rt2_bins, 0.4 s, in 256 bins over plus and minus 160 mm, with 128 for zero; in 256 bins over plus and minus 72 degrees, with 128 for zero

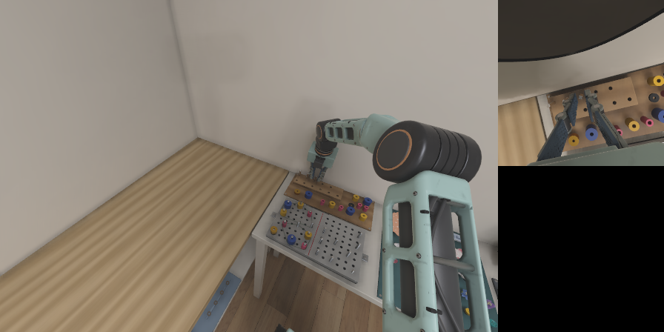R 650 309 50, 26 3 -96, 11 -99 0, 20. Base. Camera -12 185 646, 60 45 -66, 60 -80 0

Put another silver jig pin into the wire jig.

0 128 128 126 128 128 128 219 128 128 128
